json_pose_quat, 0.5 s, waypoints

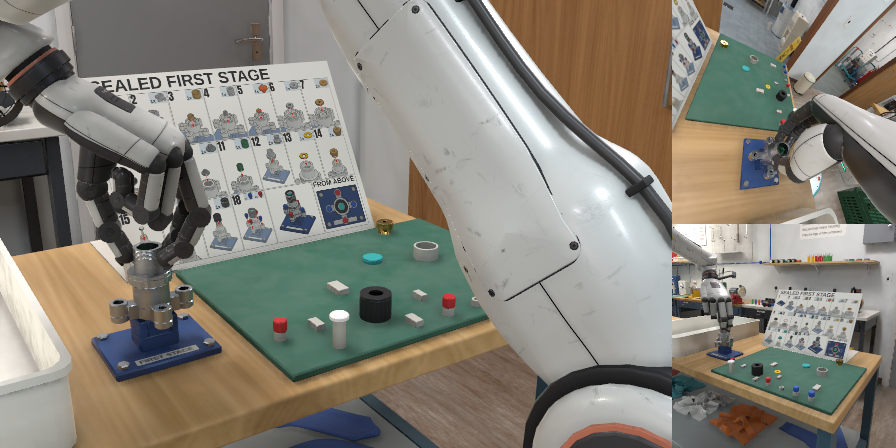R 624 52 125, 2 -1 -100, -53 -85 -1, 23, tips 21 45 176, 34 89 178, 8 89 178, -14 58 81, -31 59 73. Base. Camera -97 340 406, 75 -57 -32, -61 -80 0
{"arm": {"position": [0.624, 0.052, 0.125], "rotation": [0.001, -0.961, 0.276, -0.013], "gripper": 0.023, "thumb": [0.021, 0.045, 0.176], "index": [0.034, 0.089, 0.178], "middle": [0.008, 0.089, 0.178], "ring": [-0.014, 0.058, 0.081], "little": [-0.031, 0.059, 0.073]}, "base": [0.000, 0.000, 0.000]}

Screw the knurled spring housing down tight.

{"arm": {"position": [0.622, 0.052, 0.125], "rotation": [0.002, -1.000, -0.002, -0.008], "gripper": 0.031, "thumb": [0.021, 0.040, 0.176], "index": [0.034, 0.094, 0.178], "middle": [0.008, 0.094, 0.177], "ring": [-0.015, 0.058, 0.081], "little": [-0.030, 0.058, 0.073]}}
